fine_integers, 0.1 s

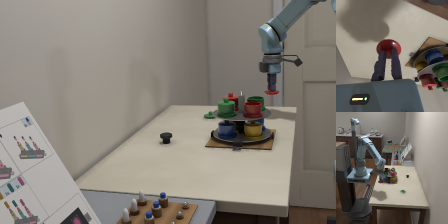R 380 -396 983, 0 0 -100, -50 87 0, 13. Base. Camera 265 1160 1287, 31 -92 -24, -95 -30 -6
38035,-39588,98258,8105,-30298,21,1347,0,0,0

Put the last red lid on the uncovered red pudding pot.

38685,-34554,99867,8110,-30291,-42,0,1,-16,0
